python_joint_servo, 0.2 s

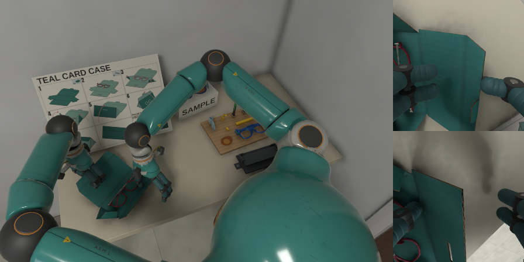R joints 132 40 -99 101 -64 67 73, 417 25 27, -19 7 -98, -98 -12 18, 86, tips 0 -51 146, 12 52 147, -12 52 147. L joints 127 52 -96 78 -70 82 56, 587 132 61, -6 0 -100, 99 11 -6, 42, tips 0 31 130, 12 -28 131, -12 -28 131. Torso joints 362. Base. Camera 53 318 852, 37 -54 -76, -80 -60 3
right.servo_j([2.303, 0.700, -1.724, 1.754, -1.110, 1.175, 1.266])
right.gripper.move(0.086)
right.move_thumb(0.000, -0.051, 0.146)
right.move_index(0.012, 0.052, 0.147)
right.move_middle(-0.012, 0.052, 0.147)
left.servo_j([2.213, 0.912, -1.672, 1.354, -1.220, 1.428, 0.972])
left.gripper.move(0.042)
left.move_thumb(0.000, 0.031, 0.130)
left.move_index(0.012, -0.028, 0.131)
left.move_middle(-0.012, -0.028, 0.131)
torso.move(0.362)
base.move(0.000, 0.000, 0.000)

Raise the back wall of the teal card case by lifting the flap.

right.servo_j([2.278, 0.687, -1.724, 1.724, -1.091, 1.187, 1.232])
right.gripper.move(0.096)
right.move_thumb(0.000, -0.061, 0.146)
right.move_middle(-0.012, 0.052, 0.146)
left.servo_j([2.250, 0.960, -1.661, 1.469, -1.203, 1.446, 1.036])
left.gripper.move(0.032)
left.move_thumb(0.000, 0.022, 0.126)
left.move_middle(-0.012, -0.027, 0.131)
